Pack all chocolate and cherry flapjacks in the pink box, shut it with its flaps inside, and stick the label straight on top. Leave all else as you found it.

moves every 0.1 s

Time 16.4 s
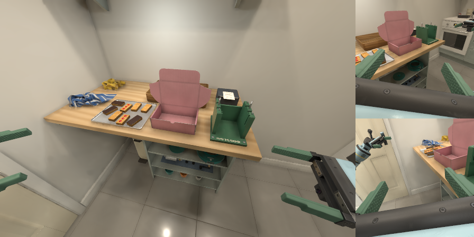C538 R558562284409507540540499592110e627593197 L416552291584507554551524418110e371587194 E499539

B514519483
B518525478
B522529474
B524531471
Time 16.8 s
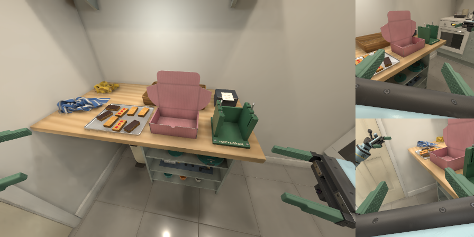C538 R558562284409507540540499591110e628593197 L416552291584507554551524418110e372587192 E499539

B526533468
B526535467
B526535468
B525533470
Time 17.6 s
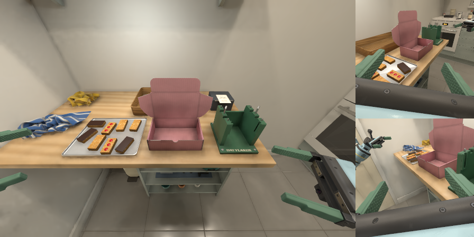C538 R558562284409507540540499591110e628593196 L416553291584507554551524418110e372587193 E499539

B508510491
hold
hold
hold
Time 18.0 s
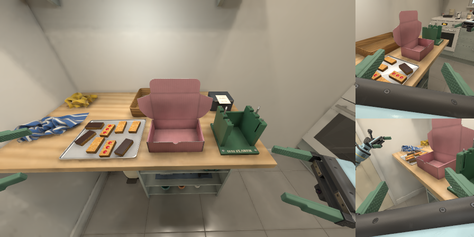C538 R558562284409507540540499592110e626593196 L416552291584507554551524418110e370587194 E499539

hold
hold
E502500
E518500
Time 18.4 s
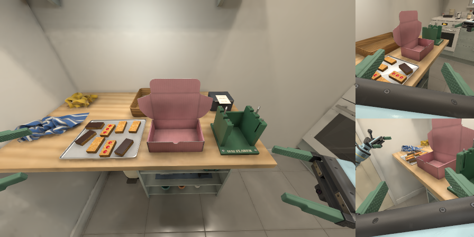C538 R558562284409507541541499591110e626593196 L416552292584507554551524417110e370587195 E500539

E542501
E564502
E567502
E549502
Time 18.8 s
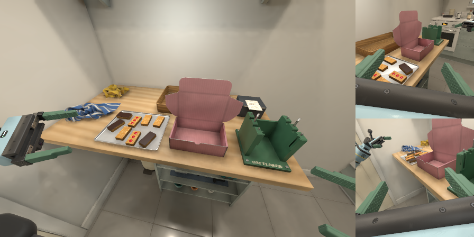C539 R570562269421507561561499579110e615593167 L434552310594507532530524408110e366587227 E513539

hold
hold
hold
hold
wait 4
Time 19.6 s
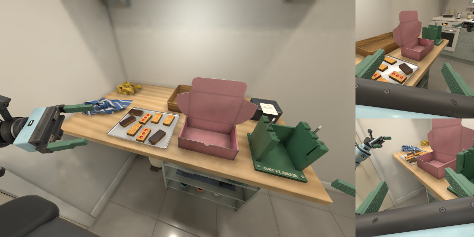C539 R572562264425507566566499575110e611593160 L439552314596507526524524406110e366587235 E517539

L501501502501500501500
L502502505503499501500
L503502508504498502500
L504503510505497503500
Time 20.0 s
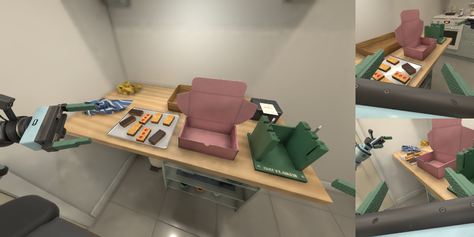C539 R572562264425507566566499575110e611593160 L440553316596508529525529408110e366587236 E517539

L506503512506497504500e502502509
L507504515508497505500e503503512
L507504518510496506500e502501512
L508504520512496506500e501500513
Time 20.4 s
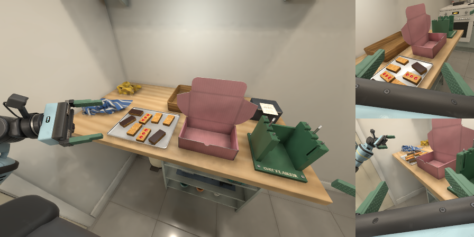C539 R572562264425507566566499575110e611593160 L443555323593511535527543414110e367587241 E517539

L509504521513496507500e501499514
L509504523514495509500e502499515
L510502524516494510500e502498516
L511501525519494511500e502497518
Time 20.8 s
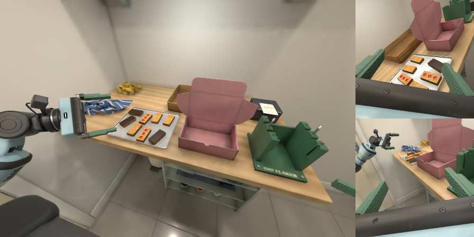C539 R572562264425507566566499575110e611593160 L447556333589514544526564428110e368587248 E517539

L511499526521494512500e502496519
L511497527522494512500e503495519
L511495527523495513500e503494520
L512493526525495515500
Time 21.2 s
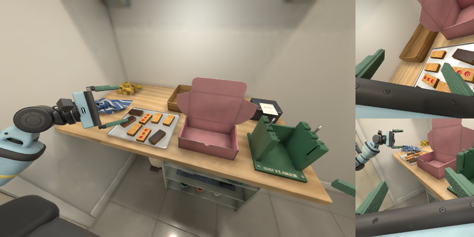C539 R572562264425507566566499575110e611593160 L452554345582513555516588456110e369585256 E517539

L512491525528495516500
L513487523530495517500
L513484521531495518500e502488519
L513482518533495519500e500485518
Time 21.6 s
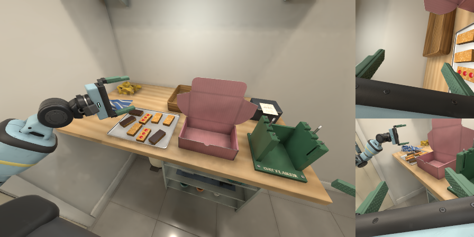C539 R572562265425507566566499575110e611593160 L458548354575505566493600501110e370581265 E517539

L514480515535496520500e501485518
L515479512536497521500e501484518
L516477507537497522500e501482516
L517478502538498523500e500482514
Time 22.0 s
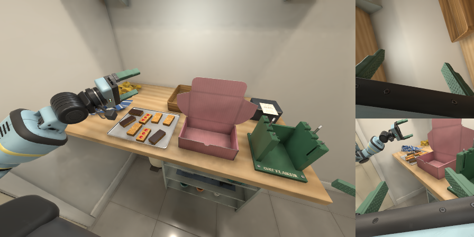C539 R572562264425507566566499575110e611593160 L465539358573491568463578551110e371573273 E517539

L518479498540499523500e500481513
L518482495540500524500e499481511
L518484491540500525500e499480510
L518487487541501525500e498480508
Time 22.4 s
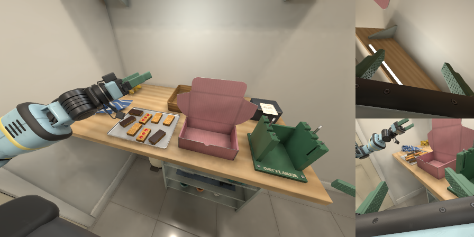C539 R572562264425507566566499575110e611593160 L473532355578479559444519581110e371565278 E517539

L518492484541503525500
L517496482540504524500
L515500481540504524500
L513504481539505524500e498483503
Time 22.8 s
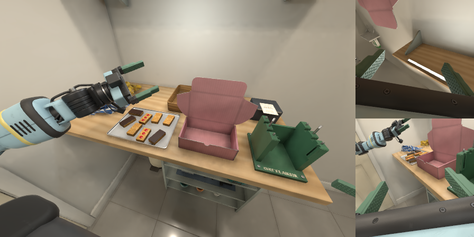C539 R572562264425507566566499575110e611593160 L480531347589478540454450574110e370557280 E517539

L511508481537506524500e498484502
L509512482536507524500
L506516485535507524500
L503520488533507524500
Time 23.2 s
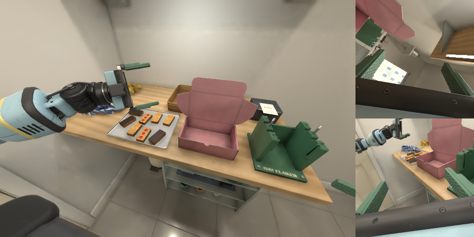C539 R572562264425507566566499575110e611593160 L483537340597495523486408537110e369551281 E517539

L500523491531507524500e499486501
L496526495530508525500e499485501
L491527498528507525500e498487499
L486528502526507525500e498489498
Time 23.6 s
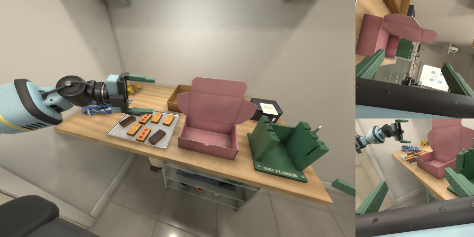C539 R572562264425507566566499575110e611593160 L480548338596522516523403494110e368545281 E517539

L482529506524506525500e498490498
L479528509522505525500e498490498
L477527511520505525500e497489498
L474523513518504524500e499491498
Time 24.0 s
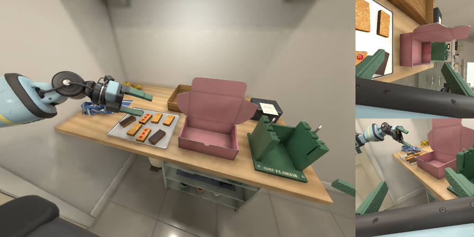C539 R572561264425507566566499575110e611593160 L471559343584550520554425462110e368540280 E517539

L471521514517503523500e497492497
L469519515515503522500e498493497
L469516515513502521500e498494498
L469513515511502520500e499495499
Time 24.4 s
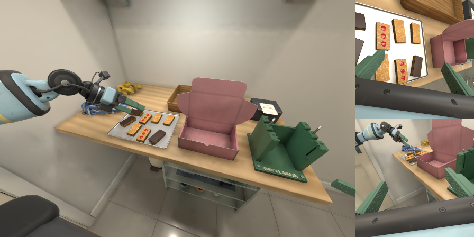C539 R572562265425507566566499575110e611593160 L458567349566568530571455446110e367538279 E517539

L470510514510501519500e499495499
Re500499500 L471508513509501517500e498495497
L473506512508500515500e499496497
L475505511507500514500e499497496
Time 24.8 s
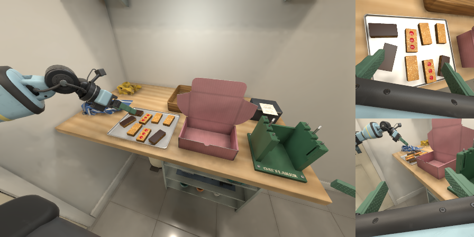C539 R572562265425507566566499575110e611593160 L445571355549578540578481441110e366536278 E517539

L478504509506500512500e500496498
L481502508504500510500
L483501506503499508500
L487501505503499507500
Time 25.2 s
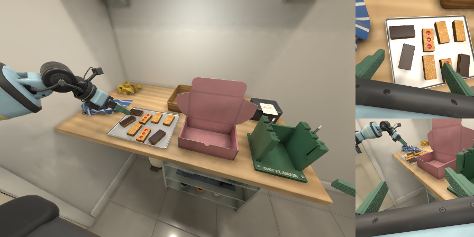C539 R572562264425507566566499575110e611593160 L437571358537581545580496440110e366535277 E517539

L491500503502500505500
L496500502501500503500
L498500501
hold
hold
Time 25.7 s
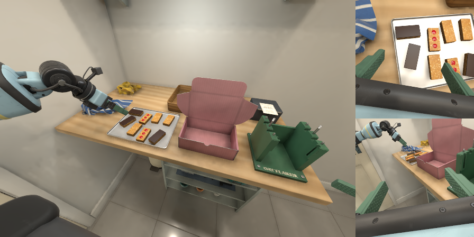C539 R572562264425507566566499575110e611593160 L436571359534582546580500440110e366535277 E517539

L501507500500500500460
L501515500500501500460
L502522502500501500460
L503523505500500499460
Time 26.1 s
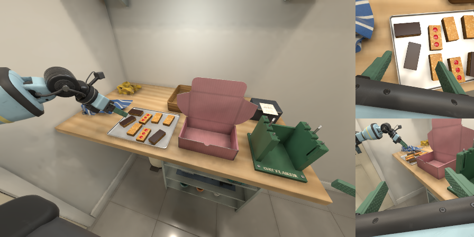C539 R572562264425507566566499575110e611593160 L436577359534582546580500440078e366536277 E517539

L504520506500500499472
L503513505
L502506502
hold
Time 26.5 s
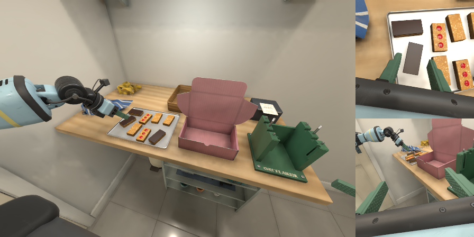C539 R572562264425507566566499575110e611593160 L437583361535582546580499440050e367537279 E517539

hold
hold
L502508504e502497505
L504516507500500501500
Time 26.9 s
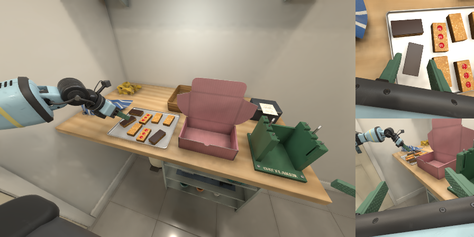C539 R572562265425507566566499575110e611593160 L438586362535582546580500440050e367537279 E517539

L506519509
L506519508
L506515508
L505512507
